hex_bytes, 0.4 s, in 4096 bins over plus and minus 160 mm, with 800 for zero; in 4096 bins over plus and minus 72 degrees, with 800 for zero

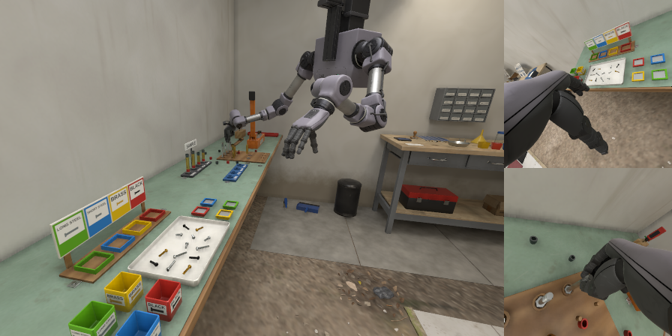R -175 367 1789, 0 100 0, -47 0 88, 4, tips 15 35 124, 21 55 126, 5 53 124, -11 40 60, -27 38 55. L 161 181 739, 0 100 0, 88 0 47, 96, tips 15 12 123, 26 -105 124, 5 -106 125, -16 -106 122, -40 -102 103. Base. Camera 464, 1 31 95, 100 -2 0

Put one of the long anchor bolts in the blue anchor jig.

7FE7FE7E0800800800FFF8027B681E80C82080580081581080080D7EC7FF8117DE800800800800800800000800800800800800800800800800800800800800800800800800800
